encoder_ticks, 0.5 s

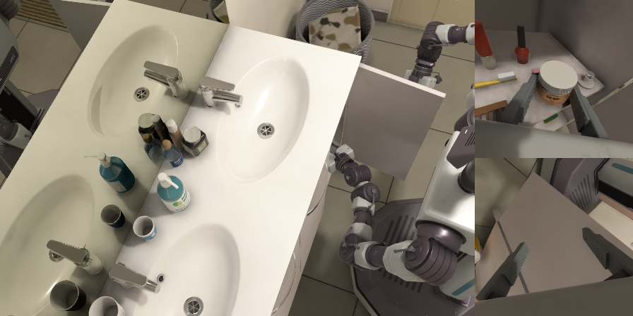R joints 100 89 -137 91 -55 46 33, 268 -427 519, -5 72 -69, -83 35 43, 104. L joints 28 0 -85 78 38 -36 -150, 525 -195 464, 80 -46 -37, -50 -87 0, 57. Torso joints 403. Camera 236 623 2223, 28 -32 -90, -89 -45 -12
3191,3059,487,3080,1417,2569,2423,104,2371,2046,1075,2938,2478,1636,338,57,403

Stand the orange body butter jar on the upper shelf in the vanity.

3192,3059,487,3079,1416,2569,2423,104,2370,2048,1075,2942,2476,1630,338,68,403
